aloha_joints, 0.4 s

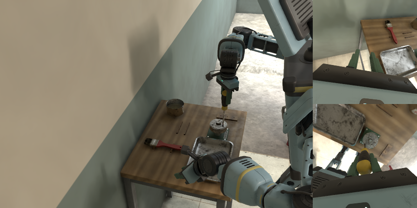R joints 105 27 -83 119 -84 96 52, 348 -67 228, 0 1 -100, 65 -76 0, 29. L joints 40 92 -40 127 -110 35 21, 437 367 179, 64 -30 -71, -42 -91 1, 31. Torso joints 496. Base. Camera 209 1133 1053, 30 -76 -57, -94 -33 -7
[0.705, 1.611, -0.706, 2.222, -1.928, 0.611, 0.359, 0.28, 1.831, 0.466, -1.444, 2.078, -1.472, 1.674, 0.914, 0.26, 0.496, 0.000, 0.000, 0.000]

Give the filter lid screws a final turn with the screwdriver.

[0.709, 1.615, -0.703, 2.226, -1.925, 0.612, 0.361, 0.28, 1.858, 0.468, -1.474, 2.084, -1.467, 1.651, 1.384, 0.01, 0.495, 0.000, 0.000, 0.000]
